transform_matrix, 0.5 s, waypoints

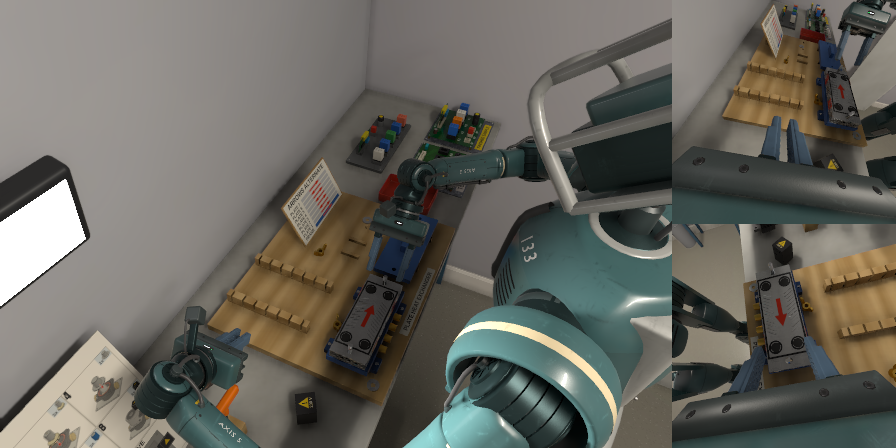R 377 -52 130, -12 60 -79, 98 20 1, 56. L 485 266 164, 18 -81 -56, -98 -21 -1, 10. Base. Camera 69 565 946, 41 -57 -71, -80 -60 2
right matrix: -0.167 0.979 -0.119 0.377 0.770 0.205 0.604 -0.052 0.615 0.009 -0.788 0.130; gripper: 0.056
left matrix: 0.113 -0.978 0.176 0.485 -0.547 -0.209 -0.811 0.266 0.830 -0.005 -0.558 0.164; gripper: 0.010
base: 0.000 0.000 0.000

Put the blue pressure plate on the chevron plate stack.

right matrix: -0.126 0.979 -0.161 0.411 0.596 0.204 0.777 -0.215 0.793 0.002 -0.609 0.110; gripper: 0.034
left matrix: 0.113 -0.978 0.176 0.485 -0.547 -0.210 -0.810 0.267 0.829 -0.005 -0.559 0.164
